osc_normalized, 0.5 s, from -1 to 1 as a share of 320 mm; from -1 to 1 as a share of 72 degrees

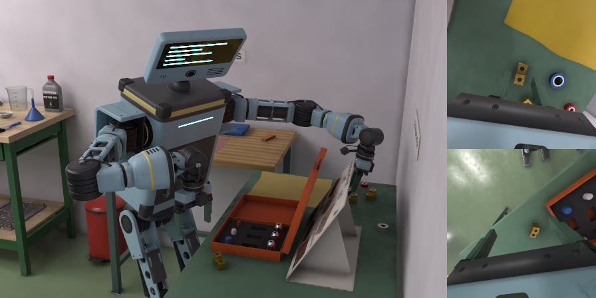R 378 -258 1007, -1 0 -100, 0 100 0, 110. L 518 468 950, -20 -16 -97, -59 81 -1, 43. Base. Camera 1430 -1284 1739, -64 70 -32, 74 67 0

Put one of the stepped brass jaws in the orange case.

[0.000, 0.000, 0.000, 0.000, 0.000, 0.000, -1.00, -0.001, -0.004, -0.093, -0.004, 0.008, -0.024, 0.22, 0.000, 0.000, 0.000]
